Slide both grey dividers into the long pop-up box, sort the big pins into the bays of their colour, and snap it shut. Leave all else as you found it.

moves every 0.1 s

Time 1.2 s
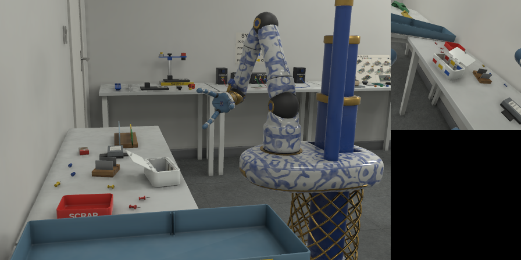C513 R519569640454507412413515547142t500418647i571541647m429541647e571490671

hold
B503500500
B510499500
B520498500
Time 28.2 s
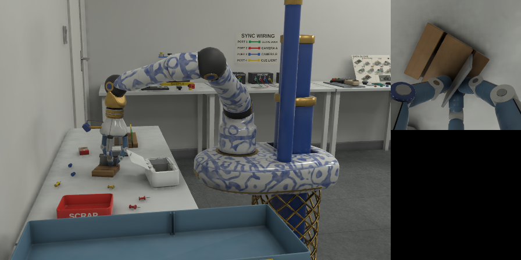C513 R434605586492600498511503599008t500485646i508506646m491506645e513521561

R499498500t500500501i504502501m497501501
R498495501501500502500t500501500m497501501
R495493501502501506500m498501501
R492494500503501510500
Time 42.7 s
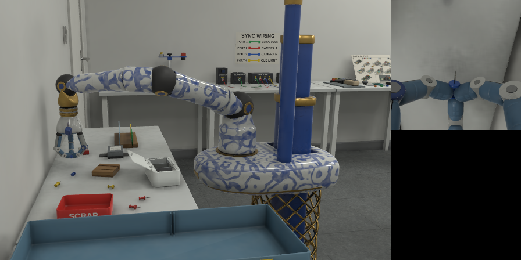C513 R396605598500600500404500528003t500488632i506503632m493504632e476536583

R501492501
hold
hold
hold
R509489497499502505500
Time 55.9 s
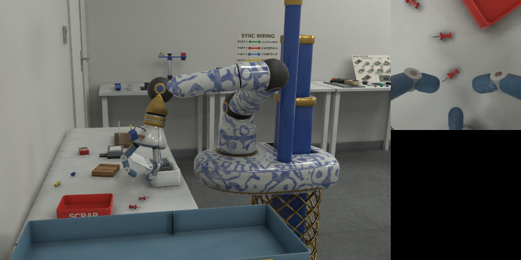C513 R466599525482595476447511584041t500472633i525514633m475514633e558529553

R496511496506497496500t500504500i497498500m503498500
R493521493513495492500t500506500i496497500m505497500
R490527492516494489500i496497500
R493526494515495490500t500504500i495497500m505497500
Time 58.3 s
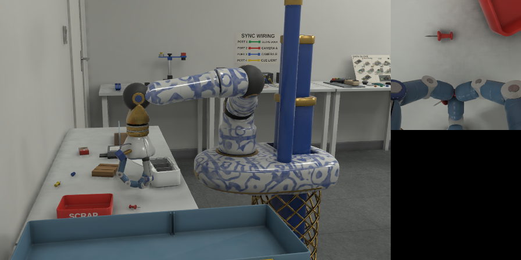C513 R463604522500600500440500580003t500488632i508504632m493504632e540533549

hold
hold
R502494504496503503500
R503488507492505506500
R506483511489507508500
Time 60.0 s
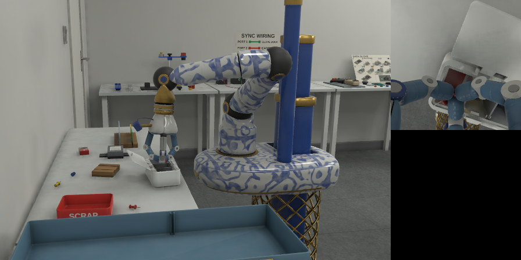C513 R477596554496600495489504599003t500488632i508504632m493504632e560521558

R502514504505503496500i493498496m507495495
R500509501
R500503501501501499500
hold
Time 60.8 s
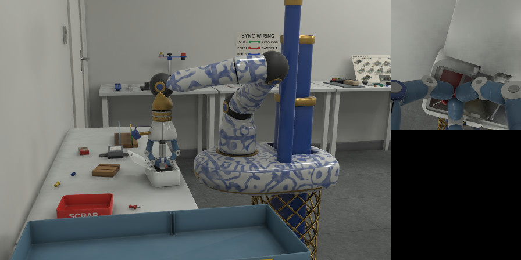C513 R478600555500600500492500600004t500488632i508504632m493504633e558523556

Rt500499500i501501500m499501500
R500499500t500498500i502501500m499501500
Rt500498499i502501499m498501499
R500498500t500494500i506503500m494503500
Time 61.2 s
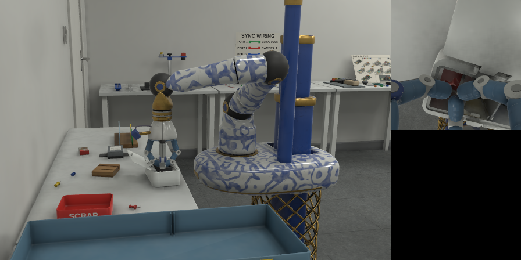C513 R478600555500600500492500600009t500485632i510506632m491505632e558523556

R500497500t500489500i510506500m489507500
R500495500t500486501i514508501m486508501
R498485501498498503500t500491500
R494475503496495506500t500496500
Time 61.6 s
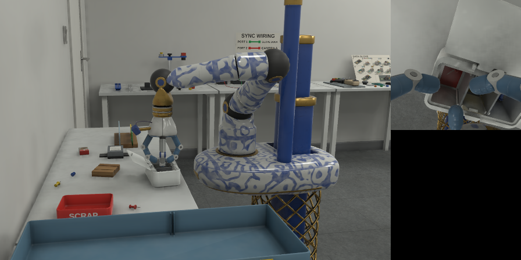C513 R477596555497600498490502600038t500472632i523513633m477513633e559522557

R486471507493492509500m497502500
R478474508492491511500
R471478511492490513500e496486509
R467483512494490514500
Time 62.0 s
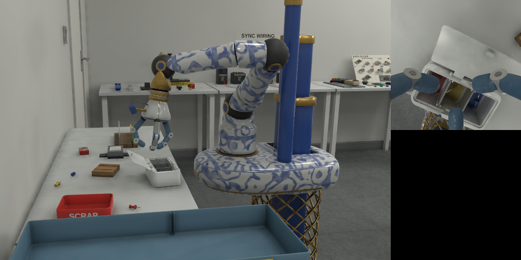C513 R467586559482597486476510597041t500471632i525514633m475514633e559514562

R461487514496489514500
R456490515498488514500
R451494516501487513500
R450498516504487511500e462495501
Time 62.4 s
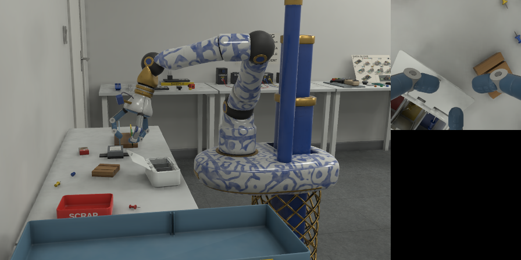C513 R448582564468593480458505590041t500471632i525514633m475514633e549509564

R449503516506488508500e456501498
R449507516507488506500e452506498
R449512516508487504500e449511499
R451516516509487501500
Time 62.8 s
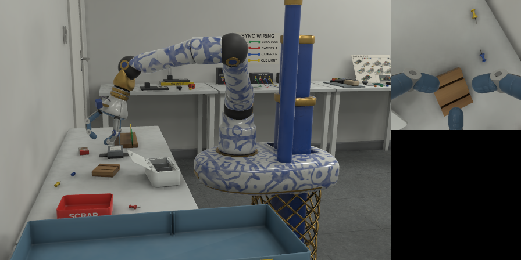C513 R427586571466592484442493581041t500471633i525514633m475514633e529511563

R453522514509487499500
R457527513509487498500
R467528510507489498500
R478526507504491499500
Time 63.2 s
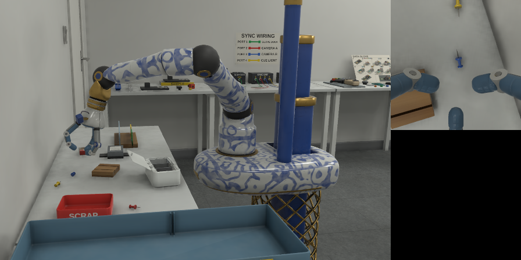C513 R411596576471595489429486569041t500471632i525514633m475514633e509519564

R489516503502495500500
hold
hold
R501500500
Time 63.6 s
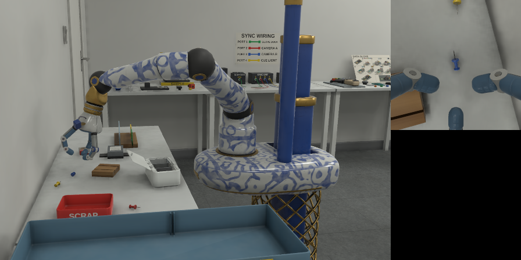C513 R409599577471595489427485567041t500471632i525514633m475514633e505522565

R499502500500500499500t500504500i497499500m503498500
R494511497503500492500t500507500i495498500m505497500
R489521496506500485500i496498500
R488527496507501481500i496497500m505497500
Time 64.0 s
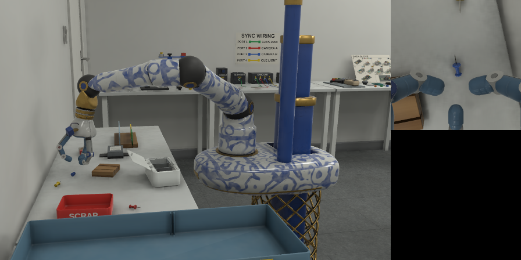C513 R406605575485599495425492566031t500478632i521512633m480512633e498528565

R490527497506501482500t500502500i496497500m505497500
R494524499504500488500t500502500i496497500m505497500
R498519500502500494500t500503500i495498500m505497500
R501510500t500504500i495498500m505497500
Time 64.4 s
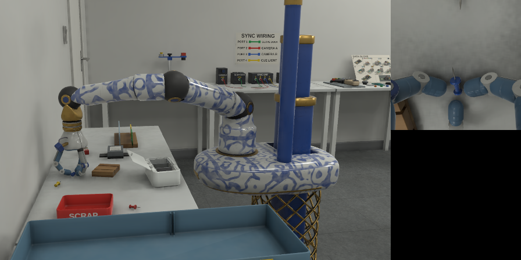C513 R405613575500600500425500566022t500480633i516509633m485509633e486539570

Rt500504500i495497500m505497500
Rt500504500i496497500m505497500
Rt500504500i496497500m505497500
Rt500504500i496497500m505497500
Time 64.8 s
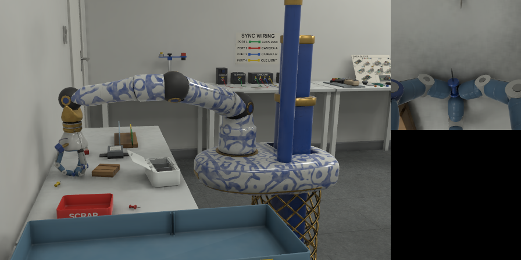C513 R405614575500600500425500566008t500486633i510506633m492505633e486540570

Rt500504500i496498500m504497500
Rt500505500i496498500m504498500
Rt500501499i497499498m503499498
Rt500503497i494497495m506497495
Rt500505495i492495492m508495492
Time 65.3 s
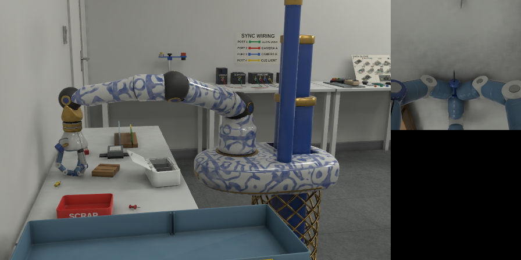C513 R405614575500600500425500566003t500487633i508505632m494504633e486540570

R500498500i493496494m507496494
R500493500
R500486500t500504497i494497496
R500481500
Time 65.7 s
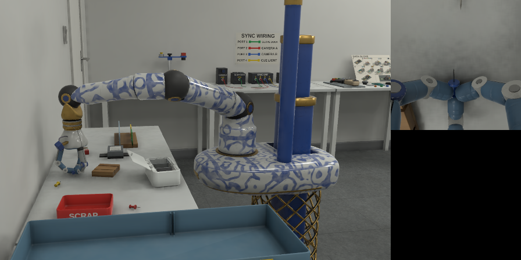C513 R405611575500600500425500566002t500488632i508504631m494503632e486538570

R500479500
R500481500
R500489500
hold
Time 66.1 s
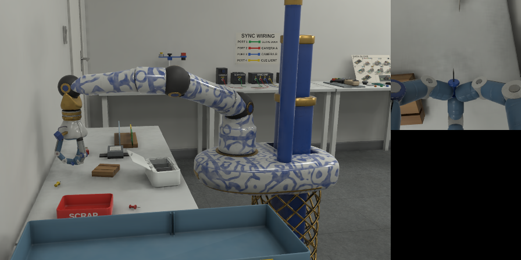C513 R405604575500600500425500566002t500488632i508504631m494503632e486535571

hold
hold
R506488500498501505500
R514476501496503510500
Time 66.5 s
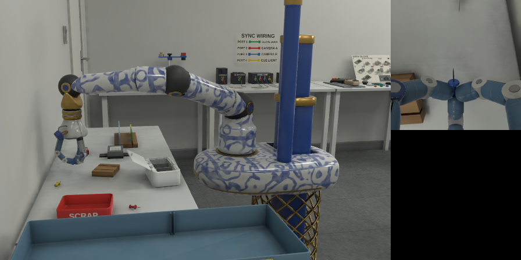C513 R405603575498600499426499567002t500488632i508504631m494503632e488534570

R526468501494505513500
R534469502493506514500
R542472502493506513500
R547476503493507511500
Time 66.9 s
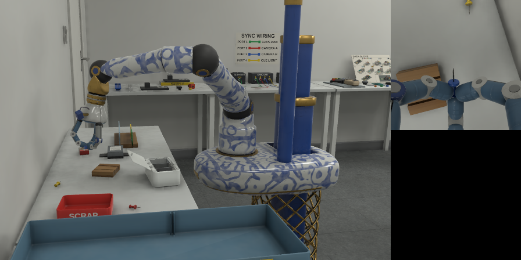C513 R418590575478597490432492573002t500488632i508504631m494503632e511517565

R550482503494507507500
R552487502495506503500e556479501
R552492502497506499500e550488501
R551496501499506495500e545493501
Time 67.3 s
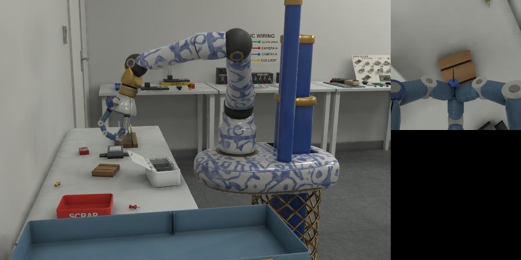C513 R436584576470594485439493579002t500488632i508504631m494503632e535507566

R551500502501507491500e537499499
R551504501503507488500e531504496
R550510501505507486500i495497497e525509493
R547516501507506485500e519512491
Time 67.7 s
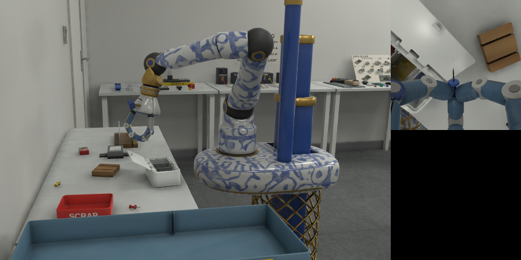C513 R458585577480597489446499584002t500488632i508504631m494503632e550508566

R541523501507506485500e512514489
R534529500507506487500
R521529500505505491500
R510523500503503495500
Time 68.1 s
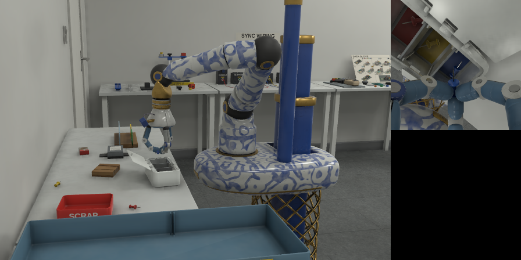C513 R475597578498600499454500589002t500488632i508504631m494503632e553513561

R503513500
hold
hold
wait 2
R499500500t500503498i496497498m505497496
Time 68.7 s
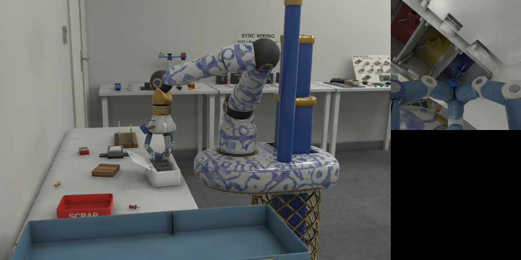C513 R476600578500600500455500589002t500488631i508504631m494503632e552514560

Rt500501499i499499499m502499498
Rt500499500i500501500m499500500
Rt500499500i501501500m499501500
R500499500t500498500i501501500m498501500
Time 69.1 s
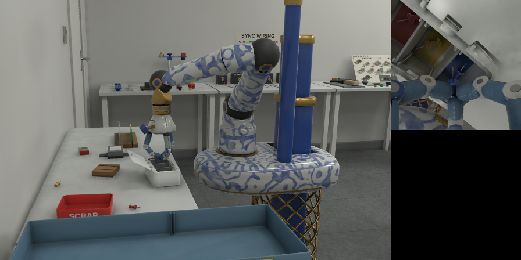C513 R476600578500600500455500589005t500487632i509505632m493504632e552514560

R500498500t500498500i502501500
R500497500t500494500i506503500m494504500
R500495499499499500500t500489501i511506500m488507500
R500488494498496502500t500486501i513508501m485509501
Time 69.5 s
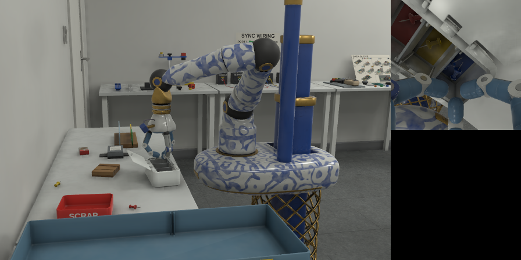C513 R476599578500600500454500589018t500480632i514508632m487507632e552514561

R499481486496492504500t500491501i510506501
R499481476494489506500t500497500
R497487468493486508500m497502500e518494509
R497492464492485510500e517497507
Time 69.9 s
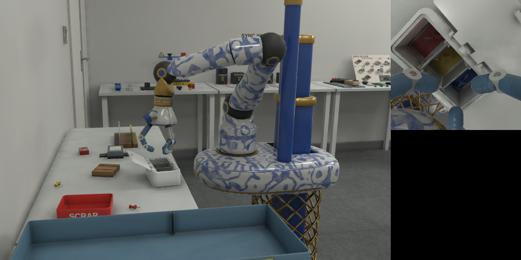C513 R475592569492599492442502581040t500472633i524514633m476514633e559510565

R497494463492484510500
R497496463492484510500
R496498462492484510500
R497499460493484510500
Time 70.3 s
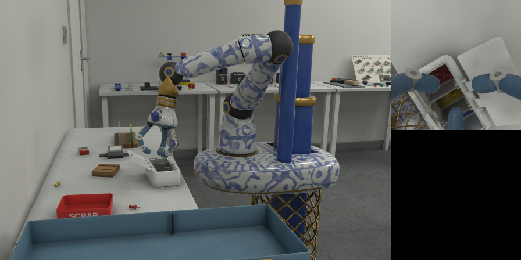C513 R473591553482596478424501565041t500472633i524514633m475514633e563508568

R496499459494484510500e505501501
R496500456496483509500e501505496
R495502454499481508500
R495503452501481506500
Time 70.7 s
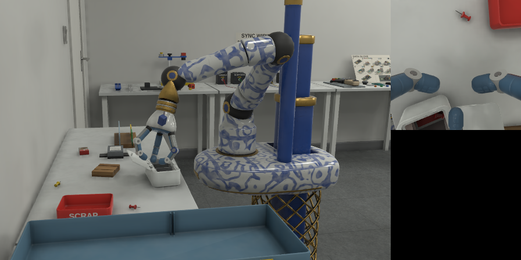C513 R472590537477592469413494548041t500472633i524514633m475514633e563510567

R495504452503481505500
R494505452505481503500
R494507452506481503500
R494510453506481502500
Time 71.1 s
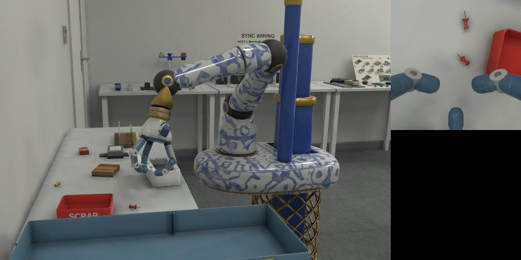C513 R469593514480593469403486519041t500472633i524514633m475514633e557516560

R495512456506481502500
R495514463505484502500
R497514472504487502500
R498509484502493501500
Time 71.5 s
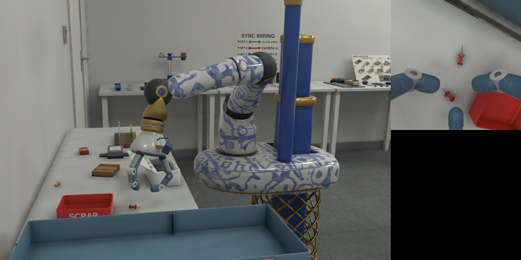C513 R468598498484595473402482494041t500472633i524514633m475514633e549525553

hold
hold
R500500501500500500500
hold
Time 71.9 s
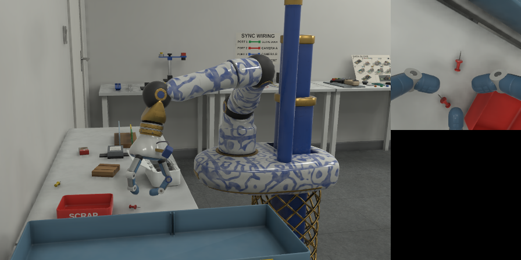C513 R468599497485595473402482492041t500472633i524514633m475514633e548526553

R499501499501500499500t500504500i497499500m503498500
R497510495507500496500t500506500i495497500m505497500
R494521491513500492500
R493527490517500490500t500504500i495497500m505497500
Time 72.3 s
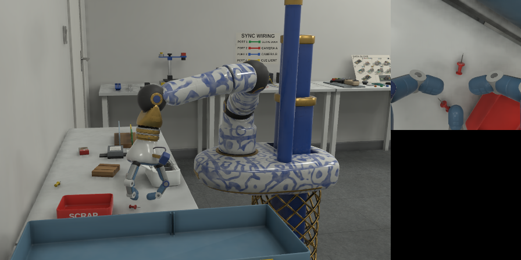C513 R467603495490598483401488491031t500477633i520512633m479512633e541531550

R494527493517500491500i495497500m505497500
R496524497512500494500t500503500i495497500m505497500
R498519499505500496500t500503500i495497500m505497500
R500510500501500498500t500504500i495497500m505497500
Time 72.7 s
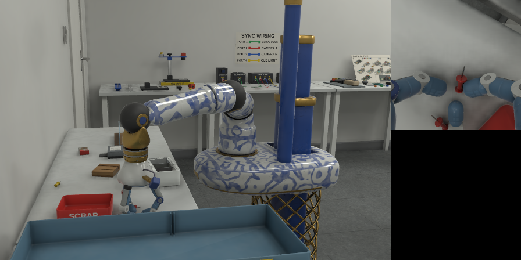C513 R465612493499600500401499490022t500480633i515509633m484509633e527544547

Rt500504500i495497500m505497500
Rt500504500i495497500m505497500
Rt500504500i495497500m505497500
Rt500505500i495497500m505497500
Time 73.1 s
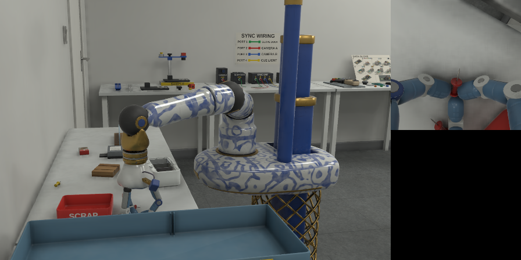C513 R465614494500600501400500490008t500485633i509505633m491505633e526544547

Rt500499500i501500500m505497500
Rt500501499i498499499m502499499
Rt500503497i495497496m504498496
R501501499t500506496i491496494m506497494
